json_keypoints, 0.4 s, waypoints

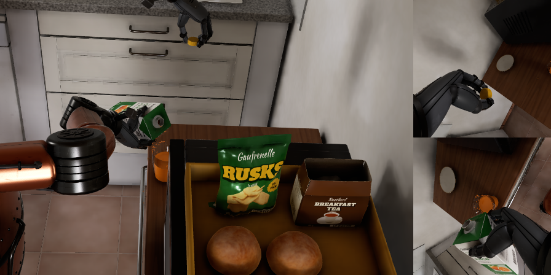R 470 237 1046, 60 80 -9, 22 -28 -94, 58, tips 3 5 103, 19 74 105, 4 77 106, -10 80 102. L 566 390 1181, 1 -1 -100, -95 30 -1, 20, tips 12 -24 104, 17 -57 105, 3 -56 105, -11 -52 102. Camera 463 -847 2019, 10 73 -68, 99 -5 9
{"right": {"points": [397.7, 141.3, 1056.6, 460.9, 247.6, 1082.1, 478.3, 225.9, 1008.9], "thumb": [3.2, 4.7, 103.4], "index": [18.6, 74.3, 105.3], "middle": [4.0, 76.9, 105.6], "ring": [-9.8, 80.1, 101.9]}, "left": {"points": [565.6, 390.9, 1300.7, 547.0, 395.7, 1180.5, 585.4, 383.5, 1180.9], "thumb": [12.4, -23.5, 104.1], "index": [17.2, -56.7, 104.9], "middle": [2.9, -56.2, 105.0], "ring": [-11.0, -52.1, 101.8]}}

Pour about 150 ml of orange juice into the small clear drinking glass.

{"right": {"points": [397.4, 141.0, 1057.5, 462.5, 245.0, 1076.5, 476.1, 228.0, 1016.9], "thumb": [14.6, 46.7, 93.5], "index": [17.3, 48.3, 102.1], "middle": [3.4, 56.8, 102.6], "ring": [-10.6, 75.0, 102.3]}, "left": {"points": [565.2, 390.6, 1301.0, 553.6, 393.3, 1180.9, 578.2, 385.4, 1181.1], "thumb": [13.3, -36.5, 100.2], "index": [17.6, -48.2, 103.2], "middle": [3.8, -51.4, 103.3], "ring": [-11.0, -52.0, 101.9]}}
